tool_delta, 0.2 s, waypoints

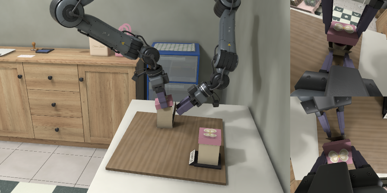R 78 495 1154, 29 96 -2, -4 0 -100, 72. L 145 532 1151, -75 66 3, 4 0 100, 34. Base. Camera 619, 0 38 93, 100 0 0

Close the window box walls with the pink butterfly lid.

R500500500500500500498 L506501508500502500501
